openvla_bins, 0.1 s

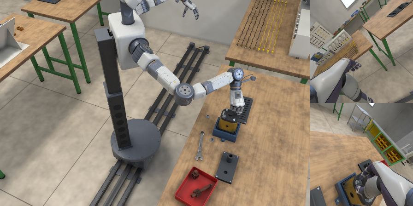R 472 48 1574, 3 69 73, 9 72 -69, 9, tips 15 30 124, 16 63 125, 6 45 62, -10 42 56, -22 41 51. L 290 -708 2244, 3 68 73, -92 -27 29, 96, tips 15 10 123, 21 -103 125, 4 -104 126, -13 -104 122, -29 -103 103. Base. Camera 1372, -3 -69 -73

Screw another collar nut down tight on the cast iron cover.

128 128 128 127 98 96 25 128 128 128 128 128 128 128 128 128 128 128 128 128 128 128 128 128 128 128 128 128 255 128 128 128 128 128 128 128 128 128 128 128 128 128 128 128 128 128 128
